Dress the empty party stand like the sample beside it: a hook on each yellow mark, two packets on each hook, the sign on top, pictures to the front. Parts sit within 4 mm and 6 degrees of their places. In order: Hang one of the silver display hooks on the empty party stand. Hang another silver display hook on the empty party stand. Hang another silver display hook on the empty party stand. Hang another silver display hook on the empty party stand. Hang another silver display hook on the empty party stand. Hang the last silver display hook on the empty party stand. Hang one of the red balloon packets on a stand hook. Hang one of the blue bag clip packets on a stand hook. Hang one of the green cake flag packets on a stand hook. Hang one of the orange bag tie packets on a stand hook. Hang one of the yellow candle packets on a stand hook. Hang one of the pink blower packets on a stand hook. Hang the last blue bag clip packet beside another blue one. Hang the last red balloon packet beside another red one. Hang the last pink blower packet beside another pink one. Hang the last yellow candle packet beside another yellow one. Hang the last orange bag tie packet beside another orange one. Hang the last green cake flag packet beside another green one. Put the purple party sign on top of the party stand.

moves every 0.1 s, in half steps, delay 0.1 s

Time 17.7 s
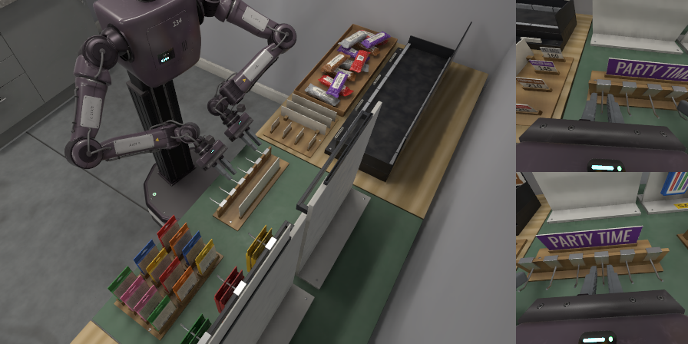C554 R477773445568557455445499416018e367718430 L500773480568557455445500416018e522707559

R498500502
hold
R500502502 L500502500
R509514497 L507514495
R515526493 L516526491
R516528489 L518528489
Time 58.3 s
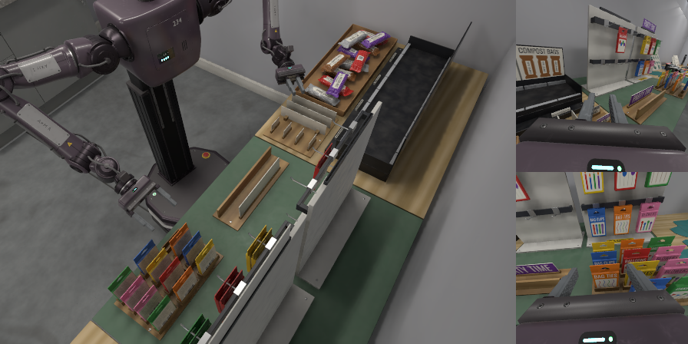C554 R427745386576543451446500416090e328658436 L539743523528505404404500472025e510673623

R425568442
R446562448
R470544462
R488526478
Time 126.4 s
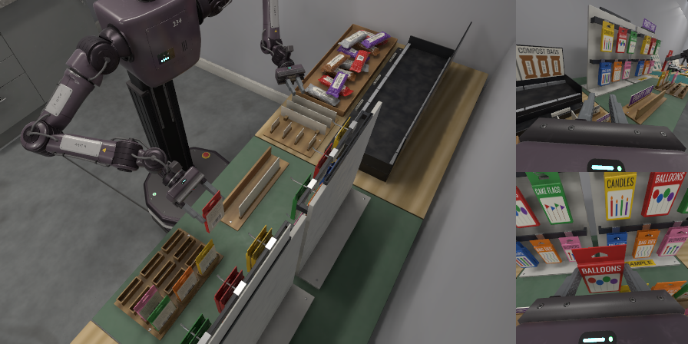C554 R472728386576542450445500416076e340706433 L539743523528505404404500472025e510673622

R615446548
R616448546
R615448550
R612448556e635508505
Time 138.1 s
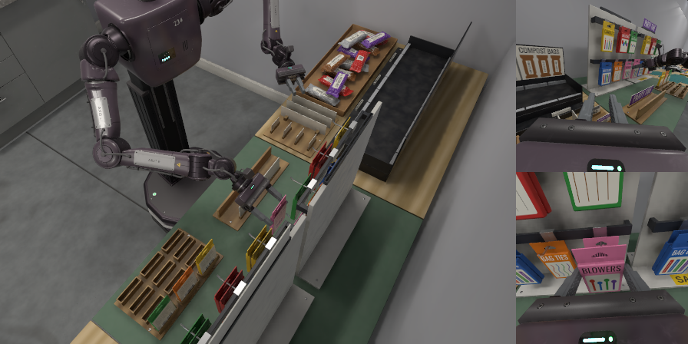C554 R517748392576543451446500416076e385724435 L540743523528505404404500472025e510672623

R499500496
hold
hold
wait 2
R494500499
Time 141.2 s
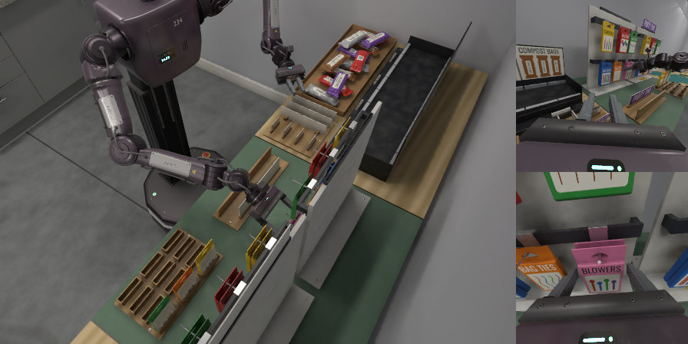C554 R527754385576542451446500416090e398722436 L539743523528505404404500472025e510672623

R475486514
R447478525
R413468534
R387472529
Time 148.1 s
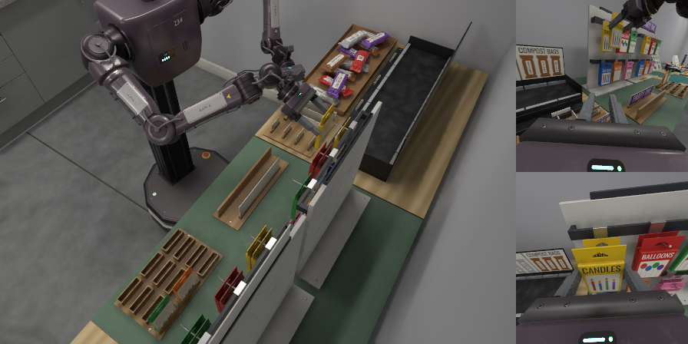C554 R551701441576542451445500416076e427708445 L539743523528505404404500472025e510672623

hold
hold
hold
R503502492
R513506486
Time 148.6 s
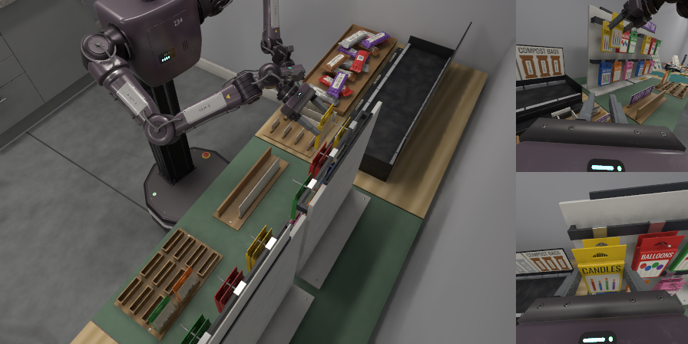C554 R551701441576542451445500416076e427708444 L539743523528505404404500472025e510672623

R517510487
R514514488
R514514490
R514514488
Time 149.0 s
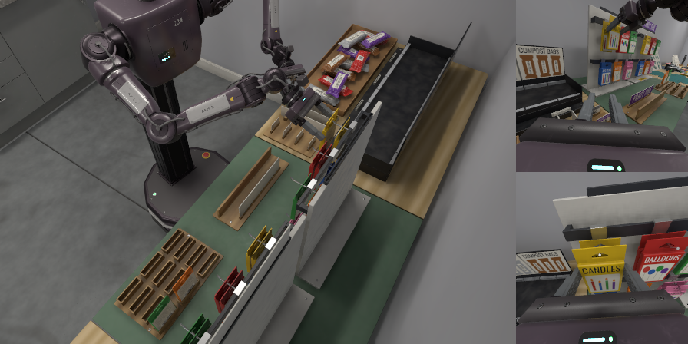C554 R554704438576542450445500416076e428707445 L540743523528505404404500472025e510672623

R519510485
R519504485
R510500491
hold
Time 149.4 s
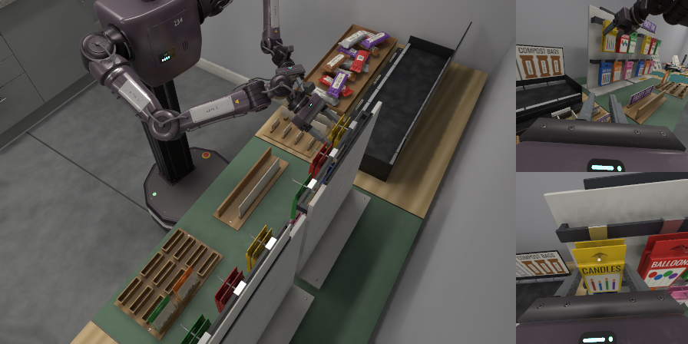C554 R559706435576542450445500416076e431705446 L539743523528505404404500472025e510672623

hold
hold
hold
R498498500500500500514
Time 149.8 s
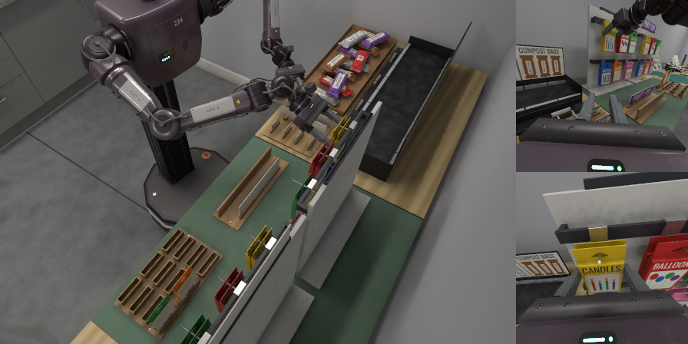C554 R560706435576542451445500416076e431705446 L539743523528505404404500472025e510672623

hold
hold
hold
hold
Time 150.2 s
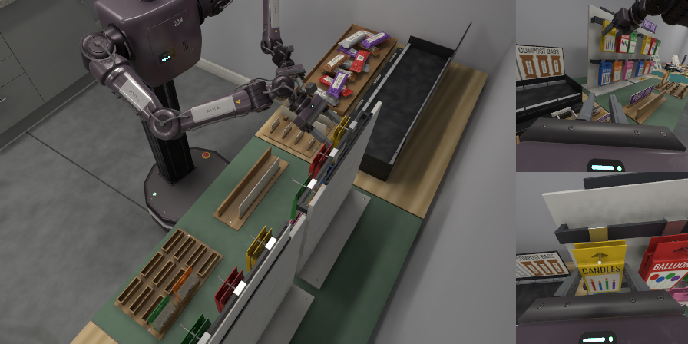C554 R560706435576542451445500416083e431705446 L539743523528505404404500472025e510672623

hold
R494498501
R483492507
R469488513
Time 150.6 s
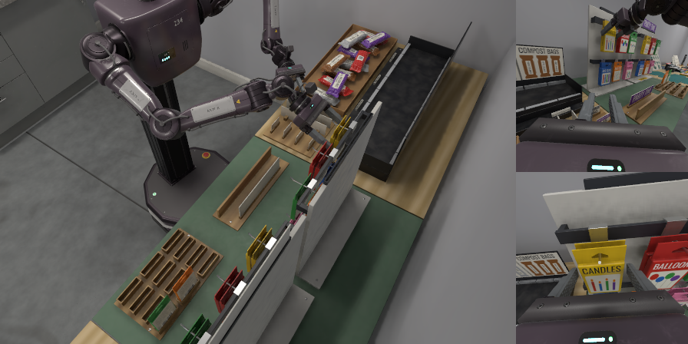C554 R560706435576542451445500416090e431705446 L539743523528505404404500472025e510672623

R453496500
R437512477
R417530451e428544467
R402544432e407550464
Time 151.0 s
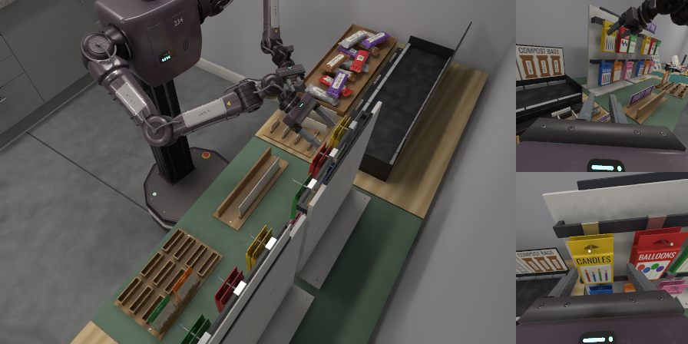C554 R550706434576542451445500416090e423709442 L539743523528505404404500472025e510672623

R395550427e396546466
R394550429e393536473
R394550431e390526479
R394550431e387516485
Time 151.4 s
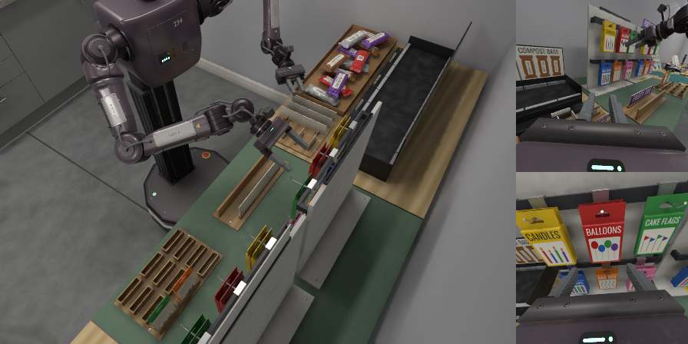C554 R528717419576542451445500416090e400720434 L539743523528505404404500472025e510672622

R394552433e386508489
R391552435e386496493
R389552436
R389550438
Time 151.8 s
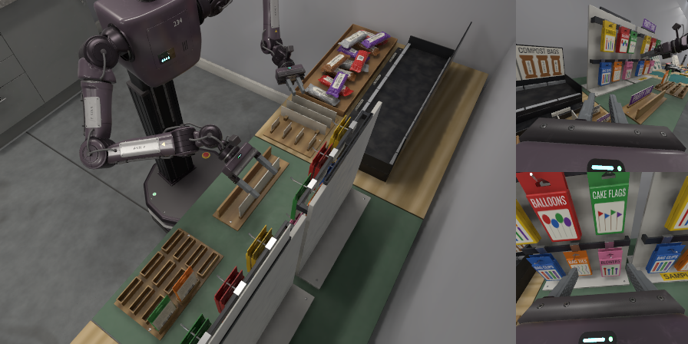C554 R504729404576542451446500416090e373721431 L539743523528505404404500472025e510672623

R389550438
R389548436
R394548431
R400548422
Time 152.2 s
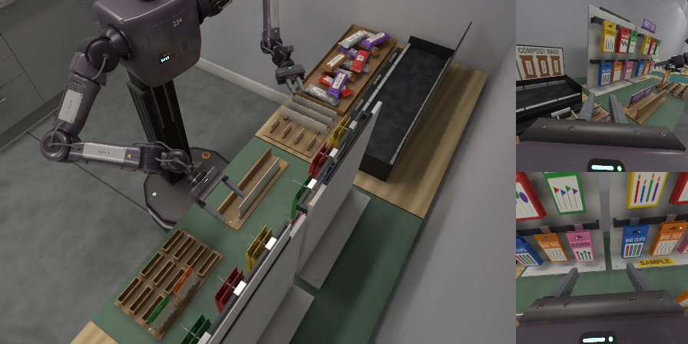C554 R480740390576542451446500416090e349712432 L539743523528505404404500472025e510672623

R405546415
R410546411
R412548410
R416548410
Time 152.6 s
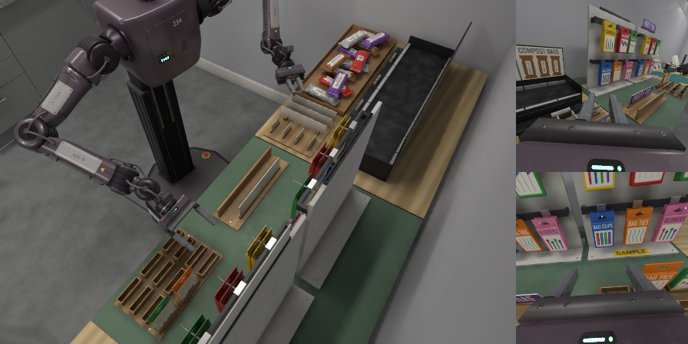C554 R459751371576542451446500416090e337701432 L539743523528505404404500472025e510673623

R427542418
R441536431
R464526451
R482516473
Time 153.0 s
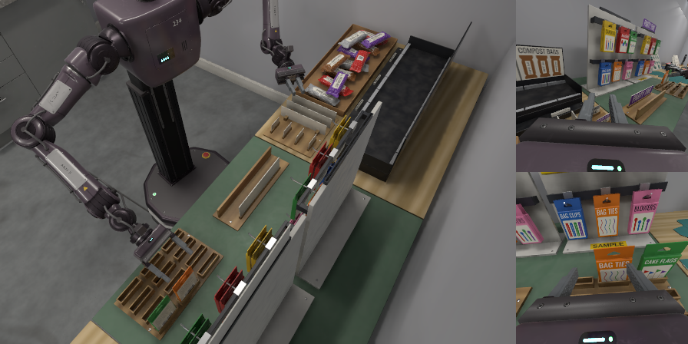C554 R444760355576542451446500416090e337700433 L539743523528505404404500472025e510673623

R492506488
hold
hold
hold
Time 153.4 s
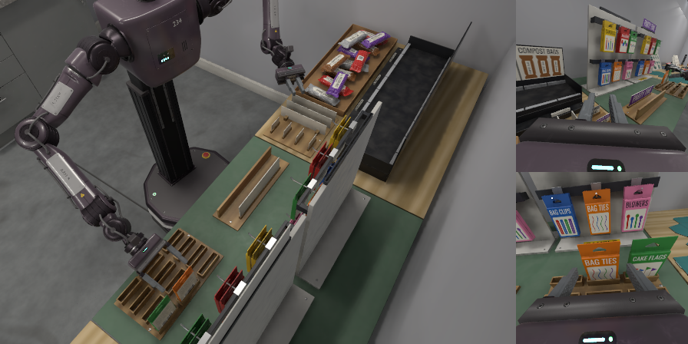C554 R440763349576542451446500416090e338702432 L539743523528505404404500472025e510673623

hold
R500498502
R502498502
hold
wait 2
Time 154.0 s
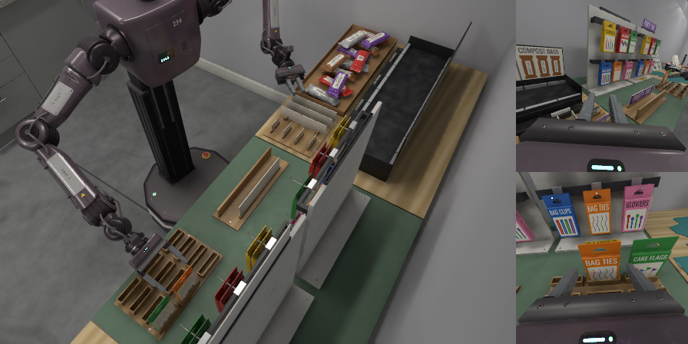C554 R440763349576542451445500416090e338702432 L539743523528506404404500472025e510673623

R511506494
R525514486
R529514485
R525512486
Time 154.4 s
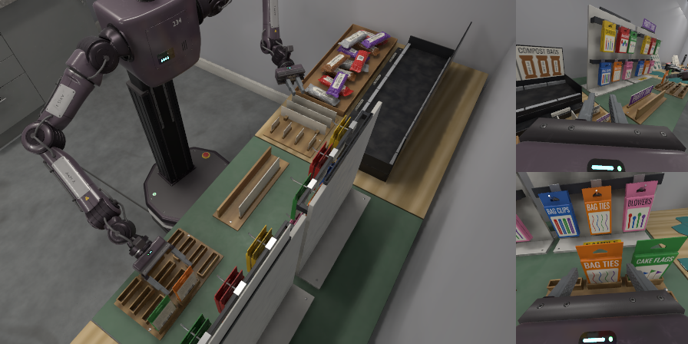C554 R444765347576542451445500416090e342705432 L539743523528506404404500472025e510673623

R514508492
R505502497500502500484
R500500500
hold
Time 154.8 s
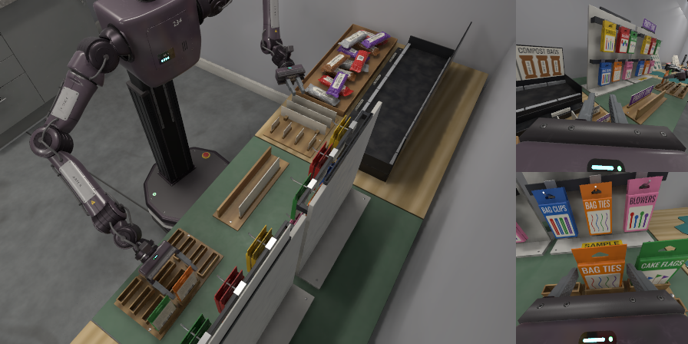C554 R447767345576542450445500417090e346709431 L539743523528505404404500472025e510672623

hold
hold
hold
R498496502
R498490502498500500497
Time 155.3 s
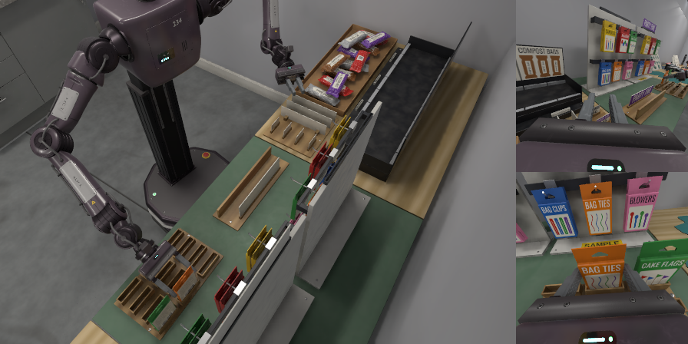C554 R447767345576542450445500417076e346709431 L539743523528506404404500472025e510673623

R498480502
R500466502
R503454505
R525456522
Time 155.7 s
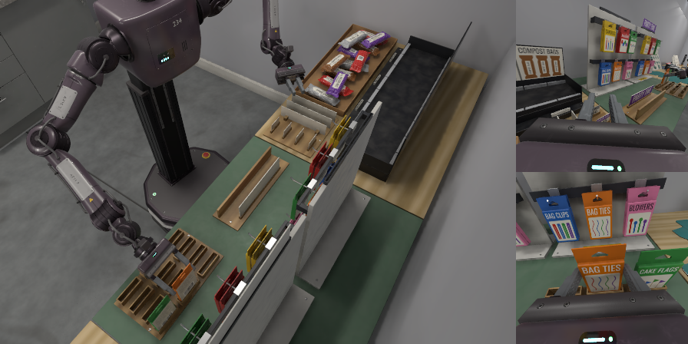C554 R447763345576542450445500417076e345707431 L539743523528505404404500472025e510673623

R551464547
R577472570
R593474583
R599474588
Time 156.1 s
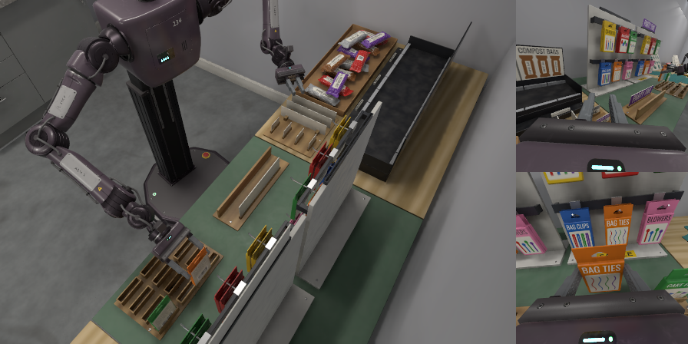C554 R461755356576542450445500417076e345706430 L539743523528506404404500472025e510673623

R599478588
R601480586
R601482586
R601484584e578546509
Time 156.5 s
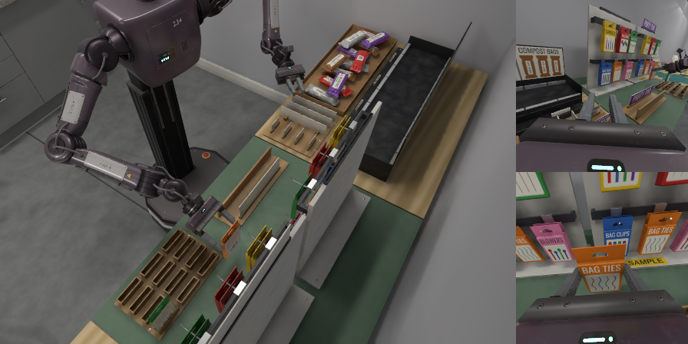C554 R481751373575542450445500417076e354714430 L539743523528505404404500472025e510673623

R601488584e585544515
R603496585e593538516
R603502583e598530519
R601502584e600524523
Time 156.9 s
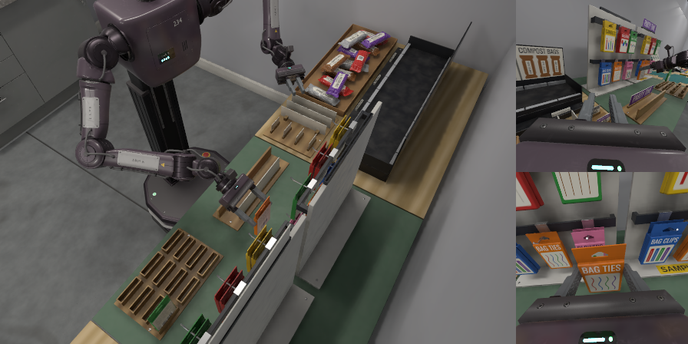C554 R507749394575542450445499417076e373723433 L539743523528505404404500472025e510672623

R595496583e595514526
R584494575e587506525
R568492562e575500523
R548496541
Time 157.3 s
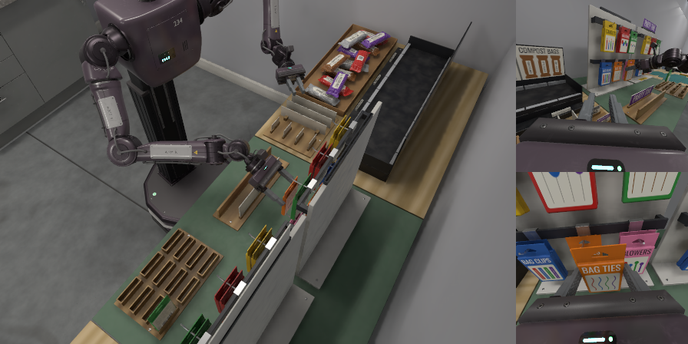C554 R528749412575542450445499417076e394727439 L540743523528505404404500472025e510672623

R529498521
R511498508
hold
hold
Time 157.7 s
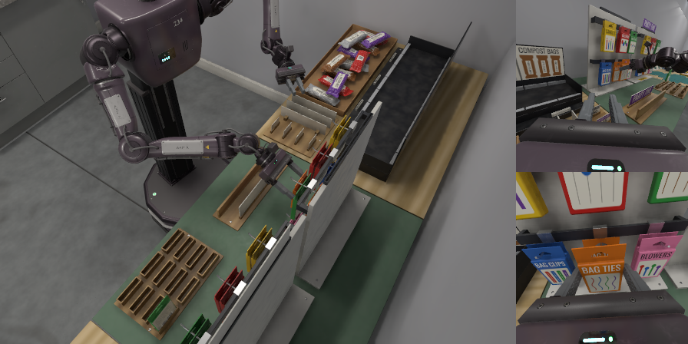C554 R534748416575542450445499417076e402726441 L539743523528505404404500472025e510672622

hold
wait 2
R496500497
hold
hold
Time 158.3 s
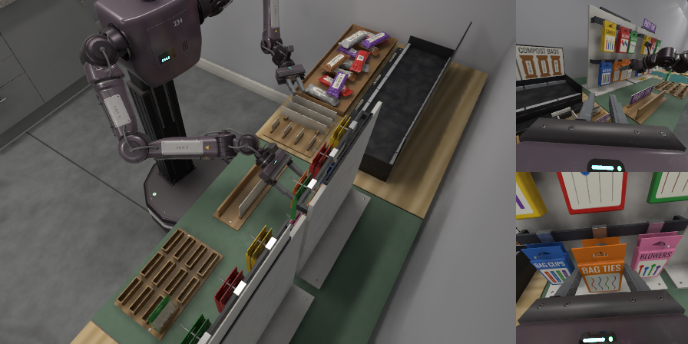C554 R534749416575542450445500417076e402726441 L539743523528505404404500472025e510672622

R496498499
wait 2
R505502495
R512508490
R514510488
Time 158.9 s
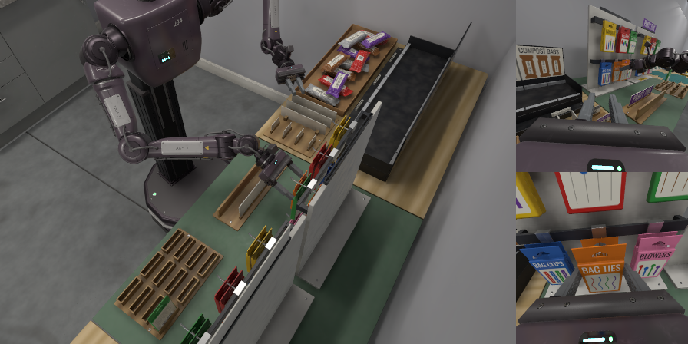C554 R534749416576542450445500417076e402726441 L539743523528505404404500472025e510672622

R514514488
R516514489
R514514488
R518510487
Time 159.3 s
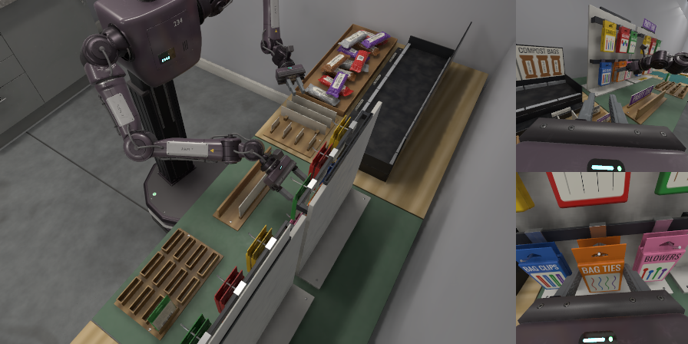C554 R539752412575542450445500417076e406725443 L539743523528505404404500472025e510672622

R519506485
R512502492
hold
hold
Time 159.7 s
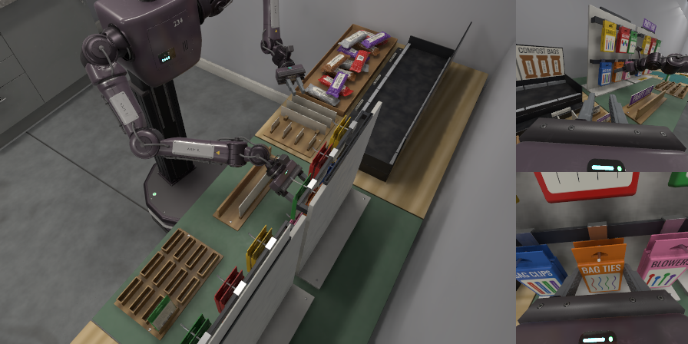C554 R543754410575542450445500417076e411723444 L539743523528505404404500472025e510672622

R496496499
hold
hold
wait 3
R498496500502498500514
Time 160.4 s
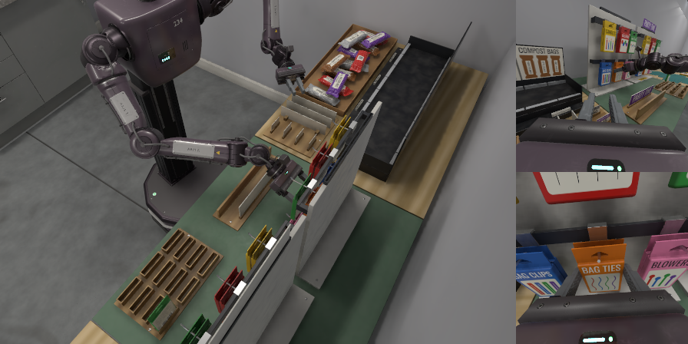C554 R543754410576542450445500417076e411723444 L539743523528505404404500472025e510672622

hold
hold
hold
hold
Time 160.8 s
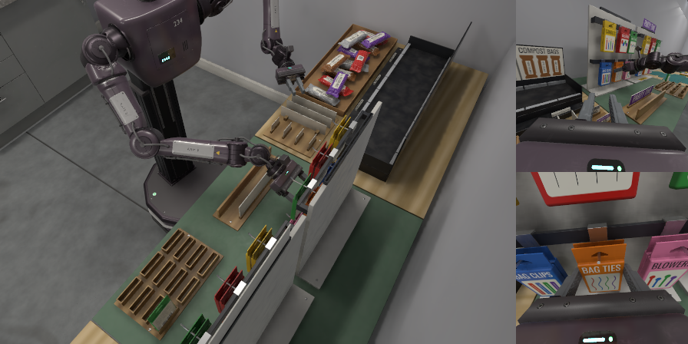C554 R543754410576543451446500416076e411723444 L539743523528505404404500472025e510672622

hold
R489494504
R475488514
R458486507
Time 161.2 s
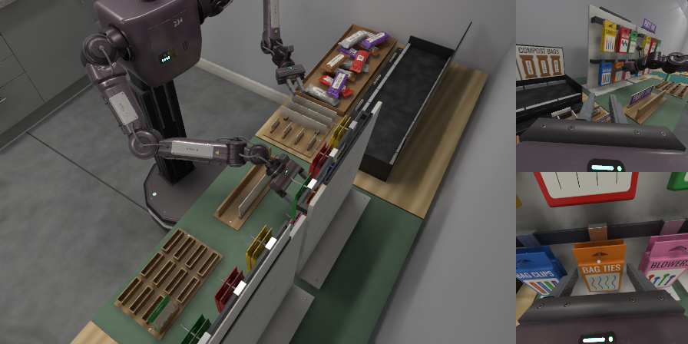C554 R542753411576543451445500416090e410723443 L540743523528505404404500472025e510672622

R442490484
R422498456e432512480
R403504437
R391508426
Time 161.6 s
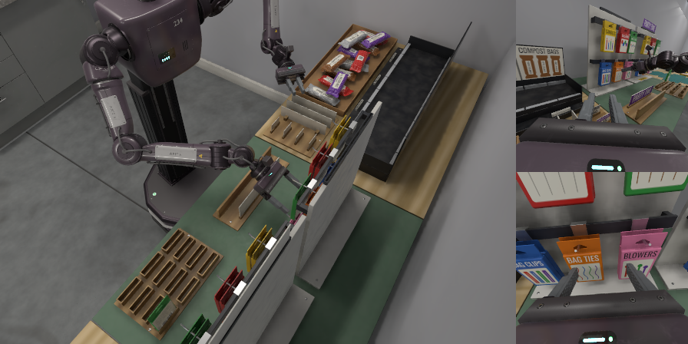C554 R528752405576543451445500416090e398726439 L539743523528505404404500472025e510672622

R388508422
R387510424
R387510426
R386510430
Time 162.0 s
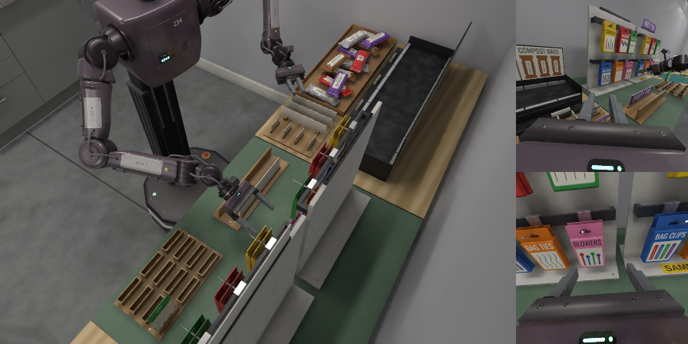C554 R503754388576543451446500416090e375723433 L539743523528505404404500472025e510672623

R384512431
R382512433
R379512437
R378512441
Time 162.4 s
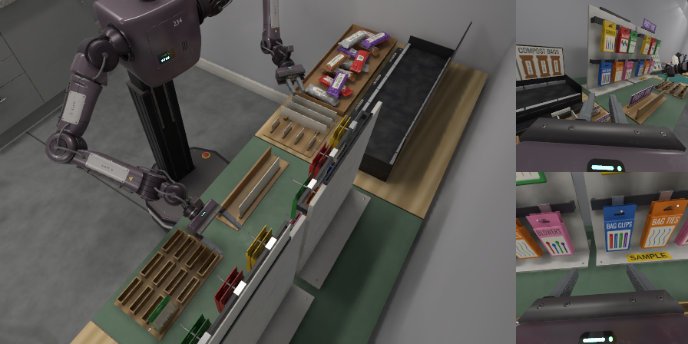C554 R480757374576543451446500416090e355715431 L539743523528505404404500472025e510672623

R378512441
R384512431
R392510421
R400508410
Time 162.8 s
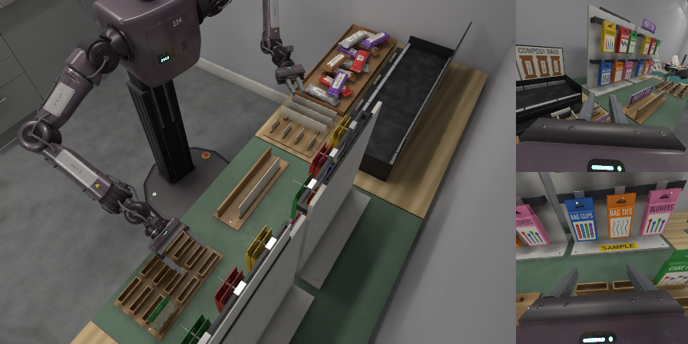C554 R450760358576543451446500416090e340703432 L539743523528505404404500472025e510673623

R409508403
R421506405
R435506416
R454506435498502500500
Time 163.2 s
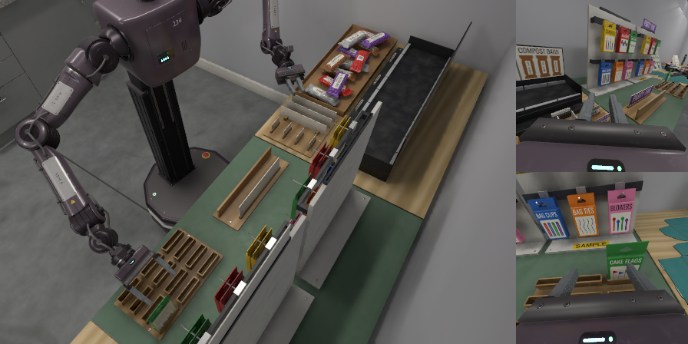C554 R431762336576543451446500416090e340700430 L539743523528506404404500472025e510673623

R475504457
R488502478
hold
R500498502
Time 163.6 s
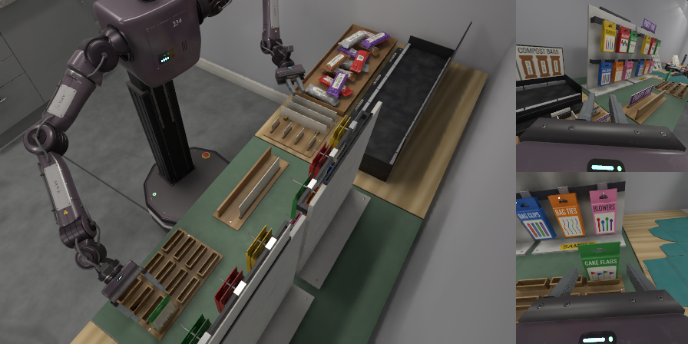C554 R426763328576542450445500416090e346703428 L539743523528506404404500472025e510673623

hold
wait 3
R501500504
hold
R499498504
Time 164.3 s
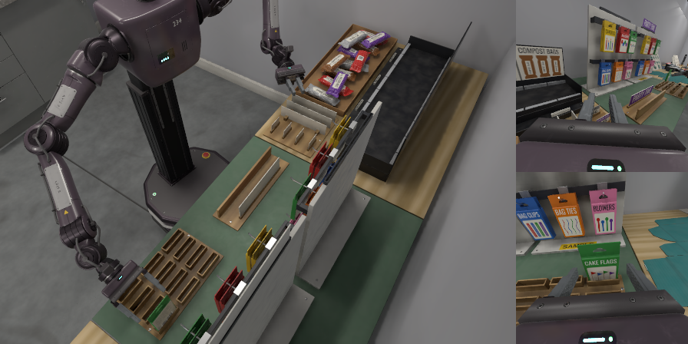C554 R426763328576542450445500417090e346703428 L539743523528506404404500472025e510673623

hold
hold
R511506494
R525514486
